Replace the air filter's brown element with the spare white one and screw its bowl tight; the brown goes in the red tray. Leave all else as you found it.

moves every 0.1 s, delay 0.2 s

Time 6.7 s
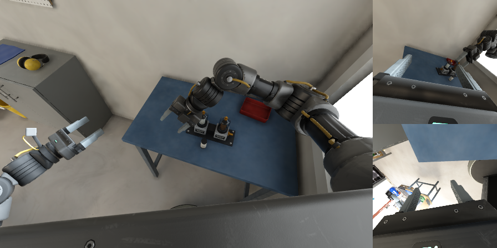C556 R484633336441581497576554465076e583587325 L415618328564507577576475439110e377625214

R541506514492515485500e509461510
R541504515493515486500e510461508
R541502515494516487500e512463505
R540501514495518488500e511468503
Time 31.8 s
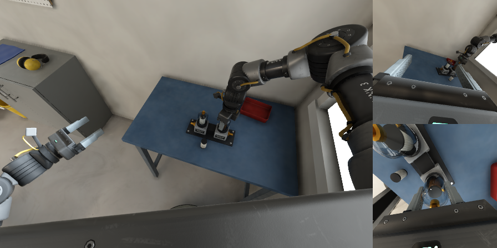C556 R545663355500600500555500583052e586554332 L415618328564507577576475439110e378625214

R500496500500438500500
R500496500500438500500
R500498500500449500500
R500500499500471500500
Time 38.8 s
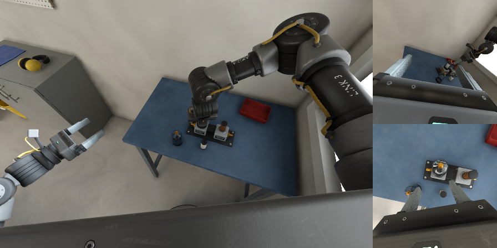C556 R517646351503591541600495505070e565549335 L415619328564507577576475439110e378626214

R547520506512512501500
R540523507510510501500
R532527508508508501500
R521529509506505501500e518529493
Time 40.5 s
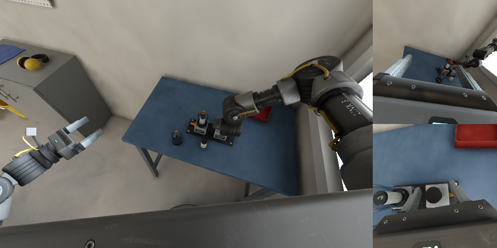C556 R546667360513579560598500479070e586571329 L415618328564507577576476439110e377625214

R500500500500500500460
R500500500500500500460
R500500500500500500470
hold
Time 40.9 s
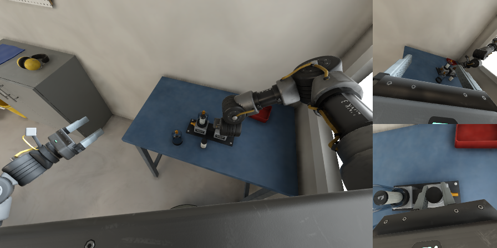C556 R546667360513579560598500479029e586571329 L415618328564507577576475439110e378625214

hold
R500496500
R500488499
R501482500
R502479501500501500500
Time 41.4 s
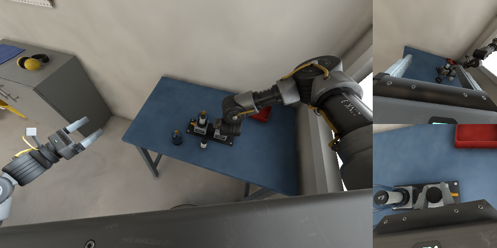C556 R546666360513579560598500479029e586571329 L415618328564507577576475439110e378625214

R509483505
R518489513500502500500
R530497520500506500500
R537503525500511500500
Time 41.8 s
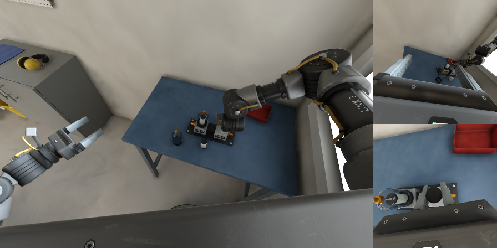C556 R548659361513579560598500478029e588567330 L415618328564507577576475439110e378625214

R543507528500515500500e515498495
R546510530500516500500
R548511532501515500500
R548512532500513500500
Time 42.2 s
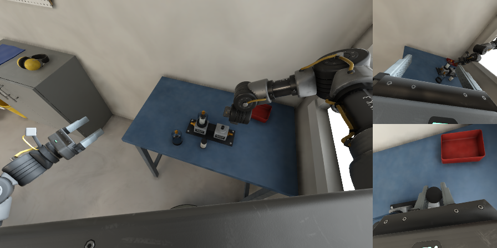C556 R562661370522579557593500464029e595565328 L415618328564507577576476439110e377625214

R549512532500513500500
R549512532500513500500
R548512532501513500500
R548512532501512500500e495511500
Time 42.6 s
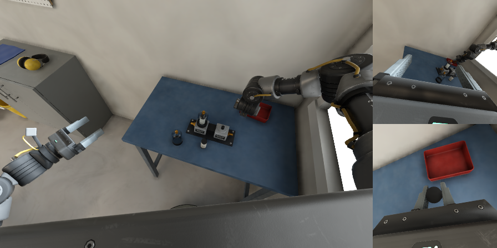C556 R581666383532579552585500448029e600567325 L415618328564507577576476439110e377625214

R544511529500511500500
R539509526500510500500
R531507521500508500500
R522506514501506500500
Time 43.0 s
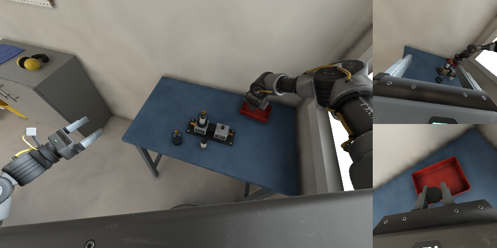C556 R598670394540579546576500435029e598571325 L415618328564507577576475439110e378625214

R513503509501504500500
hold
hold
hold
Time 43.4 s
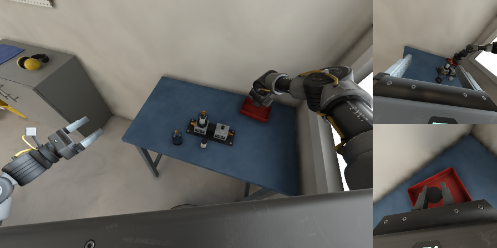C556 R607672400543579544571500429029e594575325 L415618328564507577576476439110e377625214

R500500500
R500502500
R500509500
R500517500
R500523500
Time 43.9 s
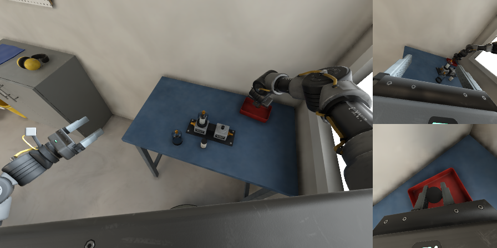C556 R607672400543579544571500429029e594576325 L415618328564507577576476439110e377625214

R500524500
R499520500
R500514500
R500507500
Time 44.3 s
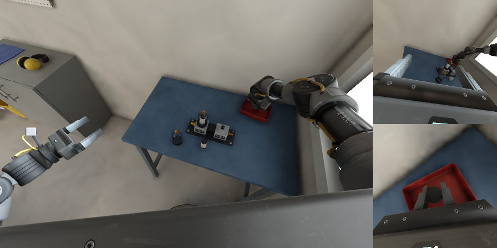C556 R607681400543579544571500429029e588585324 L415618328564507577576475439110e377625214

R500503499
hold
hold
R500502500499500500527
